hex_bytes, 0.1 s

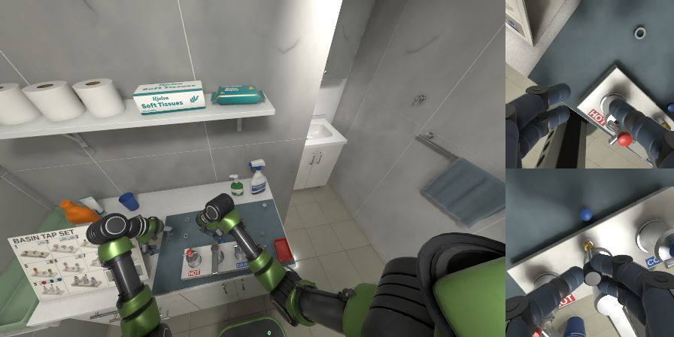R -168 714 334, 5 100 -3, 98 -5 -21, 7, tips 0 -13 145, 12 10 146, -12 13 146. L -362 679 281, 0 100 0, 69 0 72, 35, tips 0 27 146, 12 -26 147, -12 -26 146. Base. Camera 1792, 0 69 73, 100 0 0

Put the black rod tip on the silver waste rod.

8008008007FF7FF80EFFF8007D380D80082680D80082D80D800800800800800800B7F800800800800800800800800800800800800
